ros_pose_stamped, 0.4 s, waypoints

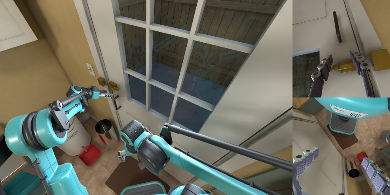R 257 -3 1146, 0 0 -100, 0 100 0, 116. L 739 158 1144, 54 -54 -64, 70 71 0, 52. Camera 53 -13 1791, 67 -12 -73, -17 -98 0
right_pose: {position: {x: 0.2570, y: -0.0031, z: 1.1456}, orientation: {x: 0.000, y: -1.000, z: 0.001, w: 0.001}}
right_gripper: {position: 0.1160}
left_pose: {position: {x: 0.7391, y: 0.1582, z: 1.1439}, orientation: {x: 0.345, y: 0.838, z: -0.162, w: 0.391}}
left_gripper: {position: 0.0524}

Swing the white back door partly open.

right_pose: {position: {x: 0.2570, y: -0.0034, z: 1.0781}, orientation: {x: 0.000, y: -1.000, z: 0.000, w: 0.000}}
left_pose: {position: {x: 0.7390, y: 0.1584, z: 1.0771}, orientation: {x: 0.345, y: 0.838, z: -0.162, w: 0.391}}
